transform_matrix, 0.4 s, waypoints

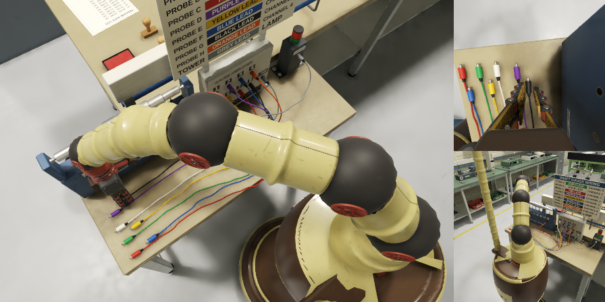R 538 443 22, -12 4 -99, 99 -3 -12, 19. Camera 146 345 986, 32 -25 -92, -58 -81 2
matrix: 0.034 0.992 -0.123 0.538 0.999 -0.029 0.041 0.443 0.037 -0.125 -0.991 0.022; gripper: 0.019

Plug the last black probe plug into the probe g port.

matrix: 0.035 0.992 -0.123 0.537 0.999 -0.030 0.042 0.443 0.038 -0.125 -0.991 0.022; gripper: 0.000
